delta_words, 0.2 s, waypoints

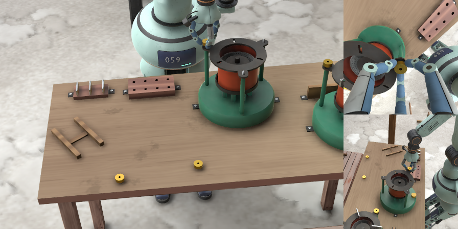R 62 1056 1570, -1 100 0, -25 0 97, 22, tips 0 -18 146, 16 10 146, -18 10 147. Base. Camera 1289, -3 66 75, 100 5 0

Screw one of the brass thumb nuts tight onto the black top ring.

R down 3 close 15t500511495i486493493m515492492
